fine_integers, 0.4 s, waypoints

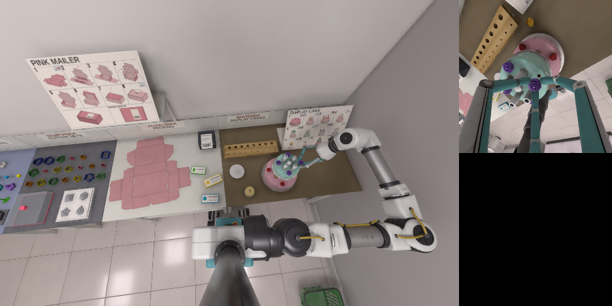R 371 -406 257, 3 32 -95, -92 -36 -15, 20, tips 0 -17 199, 14 8 199, -14 8 199. Base. Camera 45 -14 1108, 42 0 -91, -3 -100 -1
37102,-40637,25743,-23731,15782,2202,2018,0,-1729,19873,1377,802,19880,-1425,779,19900,0,0,0

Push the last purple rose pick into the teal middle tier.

37151,-40426,24558,-24427,16348,2235,597,0,-361,19459,-661,-291,19015,558,-365,19099,-1,7,0
